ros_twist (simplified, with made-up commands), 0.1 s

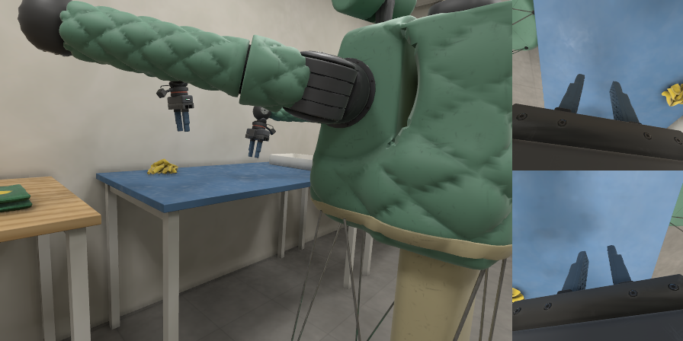R 699 -180 921, 0 21 -98, -100 -7 -1, 30. L 726 177 1033, 0 -14 -99, 100 1 0, 39. Base. Camera -272 760 1040, 70 -70 -14, -70 -71 4

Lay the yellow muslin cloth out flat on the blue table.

right_twist: {linear: {x: -0.005, y: 0.009, z: 0.005}, angular: {x: 0.00, y: 0.00, z: 0.00}}
right_gripper: {position: 0.030}
left_twist: {linear: {x: -0.005, y: 0.010, z: 0.002}, angular: {x: 0.00, y: 0.00, z: 0.00}}
left_gripper: {position: 0.040}
cmd_vel: {linear: {x: 0.009, y: 0.204}, angular: {z: 0.00}}
